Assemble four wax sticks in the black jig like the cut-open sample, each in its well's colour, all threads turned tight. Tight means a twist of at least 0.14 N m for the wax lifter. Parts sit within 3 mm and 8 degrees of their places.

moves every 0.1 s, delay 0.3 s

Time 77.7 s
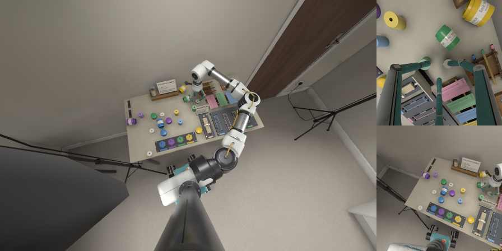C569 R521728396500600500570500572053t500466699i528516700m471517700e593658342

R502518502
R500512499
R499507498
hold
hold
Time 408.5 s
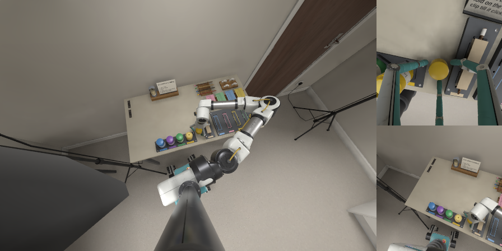C569 R527746330500600500600500497067t500460700i535520699m466520699e611648329

Rt500505500i496498500m504497500
Rt500505500i496498500m504498500
Rt500505500i496497500m504498500
Rt500501500i496497500m501500500
Rt500514496i483490495m517490495
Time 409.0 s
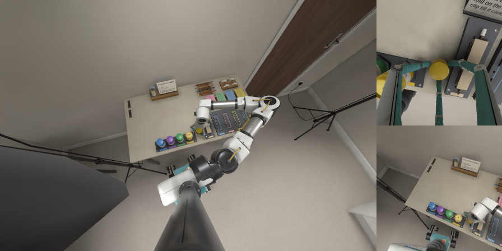C569 R527746330500600500600500497052t500468700i528517699m472516700e611648329

Rt500528491i466480487m535480487
R499498499t500539485i453473478m548472477
R499491498499500500500i454473478
R498482498498502500500t500535487m547471477
R495469498496505499500i454471478
R491457496493508498500i454471477
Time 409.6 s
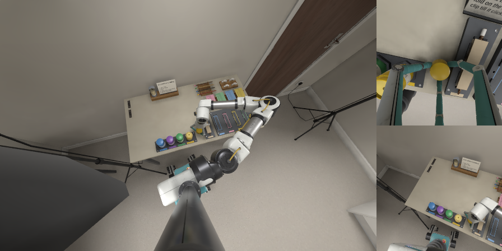C569 R527746330500600500600500497045t500473698i526516699m474516699e611648329

R485445494490510496500e488480509
R478438491488512495500e478477516
R467442485486514494500e467474524
R457453480486514493500
R454471479488513494500
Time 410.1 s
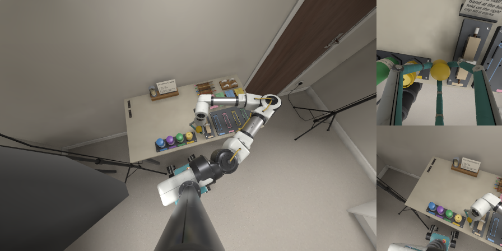C569 R524734329501600493599498490045t500474698i525516699m474516699e610644330

R458488480490511495500
R470502484493508496500
R482510489495506497500
R491511494
R496509497
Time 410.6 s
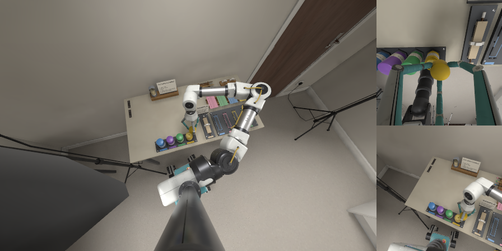C569 R509716320507596474595485472044t500474698i525516699m474516699e590635343

R499506499
Rt500533488i454472477
hold
Rm548472476
hold
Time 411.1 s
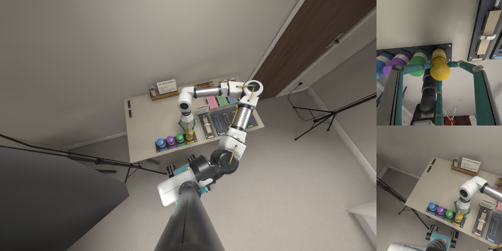C569 R506720318508595471593482469045t500474698i525516699m474516699e587636345

R499499498
hold
hold
hold
hold
R499501499499500500500
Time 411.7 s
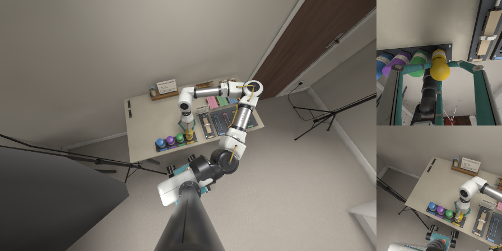C569 R506720318508595471593483469046t500473698i526516699m474516699e587637345

R498504500
R498506500499500499500
R498506500499500499500t500534489i452474477m548473477
R498505499
R499503498
R500502497
R500501496
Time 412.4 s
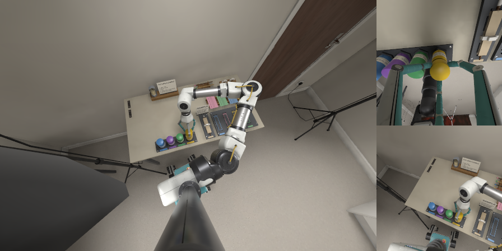C569 R505722318509595469593482469046t500473698i526516699m473516699e586638346

R501500495
R501499494
R501499493
R501499492505500502500e507496496
R501500491512500503500e507490495
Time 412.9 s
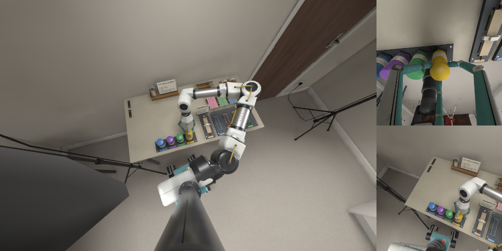C569 R505723318509595469593481469046t500473698i526516699m473516699e586638346

R501501490517500505500
R502502489518500505500
R501502491517500505500
R501503492516500504500
R500502495512500503500t500533489m549474476
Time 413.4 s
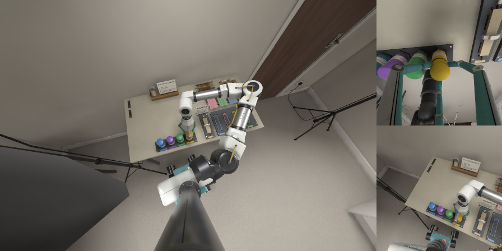C569 R506724316505598481594489467046t500473698i526516699m473516699e587635345

R499501498
R499500500
hold
hold
hold
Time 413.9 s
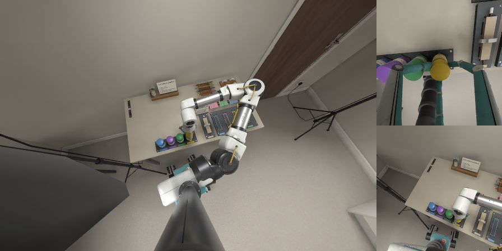C569 R506725315500600498594499466046t500473698i526516699m474516699e587633345

R500502499
R500504499
R499506499
R499506498
R499507498
R500508499t500532490i452475477
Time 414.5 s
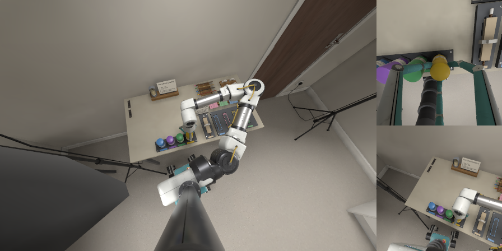C569 R506727316500600499594499466046t500473698i526516699m474516699e587634345

R500508499
R500508499t500536487i454472479m546472478
hold
hold
R500504499
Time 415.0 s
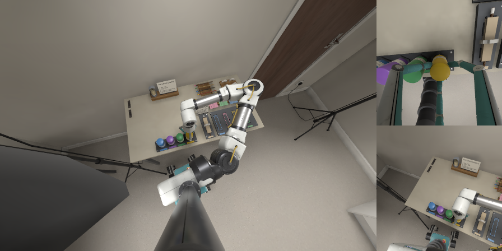C569 R506727316500600499594499466046t500473698i526516698m474516698e586634346

R500501499
R500500499
R500499499
R500499498
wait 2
Rt500519495i476486492m525485492
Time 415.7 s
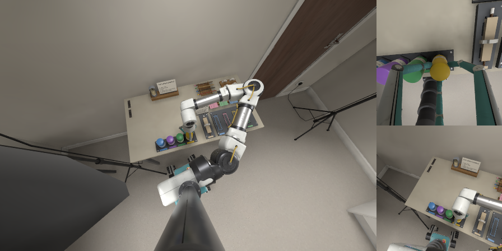C569 R506727316501600499594499466046t500473698i526516698m474516699e586634345

Rt500501500i500500501m500500501
Rt500499500i501500500m499500500
Rt500499500i501500500m499501500
Rt500499500i501501500m499501500
Rt500498500i501501500m499501500
Rt500490500i508504500m493504500
R499499499t500485501i510505500m491505500
Rt500489501i508504500
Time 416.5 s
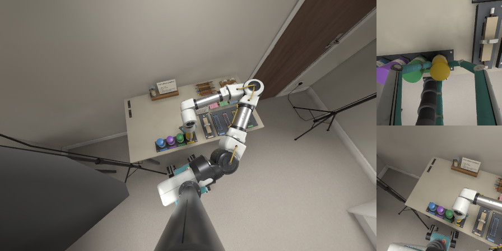C569 R506727315500600499594499466051t500470698i528517699m471517699e587634345

hold
hold
hold
R500495498
R500487498
R498477502
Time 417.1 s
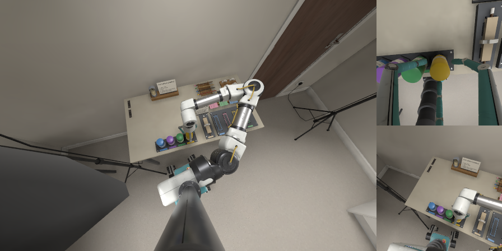C569 R506727315500600499594499466075t500456699i538522699m462522699e587634345

R496467510e510486492
R493458520e511483491
R491449530501500500500e511481490
R490448533e509485492
R491453531e507486493
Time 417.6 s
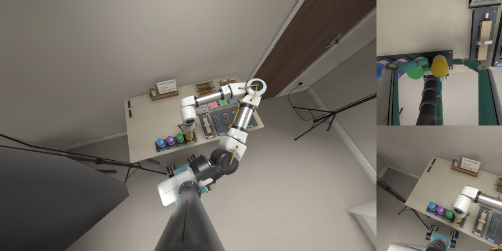C569 R505720317500600499594499466075t500456699i538522699m462522699e588632344

R492463525
R494472518501500500500
R495482511
R497492505
R499499502
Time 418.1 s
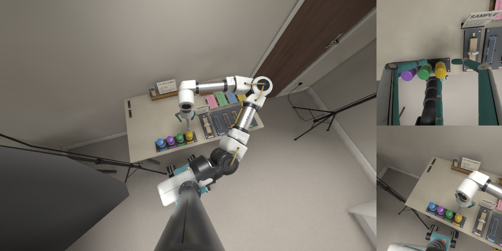C569 R502701331500600499594500466075t500456699i538522699m462522699e589624341

R499502500
hold
hold
hold
hold
